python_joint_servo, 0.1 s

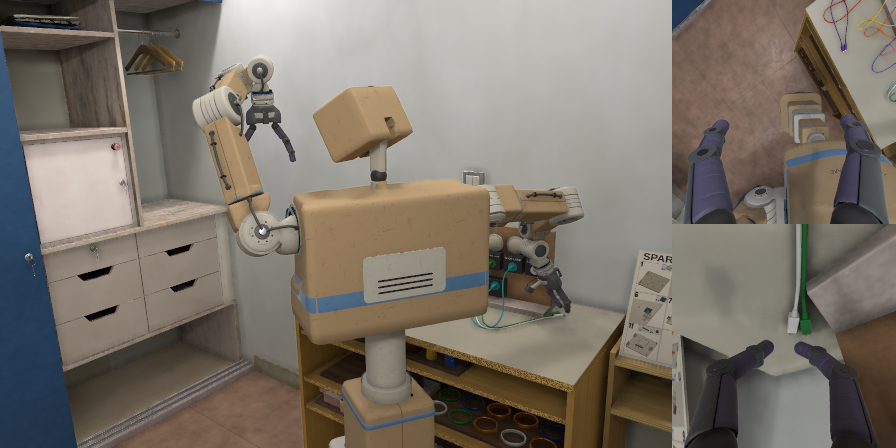R joints 51 83 -80 79 -62 -27 94, 227 -720 45, -6 -46 -88, 99 -13 0, 24, tips 0 -20 146, 0 20 146. L joints 161 13 -147 66 79 115 14, 333 197 588, 15 -1 -99, 0 -100 1, 126, tips 0 75 146, 0 -74 147. Torso joints 586. Base. Camera -1090 443 741, 93 -28 -23, -30 -95 -5
right.servo_j([0.888, 1.451, -1.404, 1.382, -1.078, -0.470, 1.637])
right.gripper.move(0.024)
right.move_thumb(0.000, -0.020, 0.146)
right.move_index(0.000, 0.020, 0.146)
left.servo_j([2.816, 0.225, -2.564, 1.159, 1.383, 2.008, 0.240])
left.gripper.move(0.126)
left.move_thumb(0.000, 0.075, 0.146)
left.move_index(0.000, -0.074, 0.147)
torso.move(0.586)
base.move(0.000, 0.000, 0.000)

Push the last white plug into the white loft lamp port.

right.servo_j([0.852, 1.489, -1.425, 1.356, -0.949, -0.387, 1.470])
right.gripper.move(0.023)
